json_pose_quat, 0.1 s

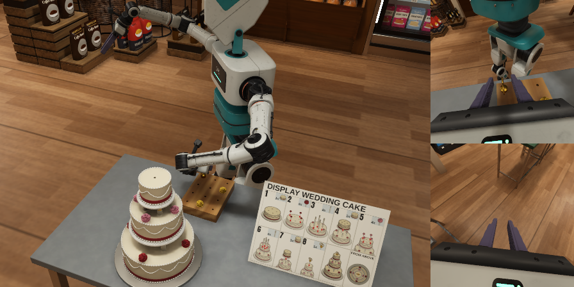R 602 -505 1155, 62 -7 -78, -12 -99 0, 30. L 265 223 901, -47 -61 -64, -79 62 0, 50. Base. Camera 637 1495 1979, -25 -77 -59, -96 29 4
{"right": {"position": [0.602, -0.505, 1.155], "rotation": [0.020, 0.942, -0.056, 0.329], "gripper": 0.030}, "left": {"position": [0.265, 0.223, 0.901], "rotation": [0.382, 0.396, -0.814, 0.186], "gripper": 0.050}, "base": [0.000, 0.000, 0.000]}

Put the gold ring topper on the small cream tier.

{"right": {"rotation": [0.019, 0.943, -0.057, 0.329]}, "left": {"position": [0.265, 0.223, 0.882], "rotation": [0.381, 0.397, -0.814, 0.186]}}
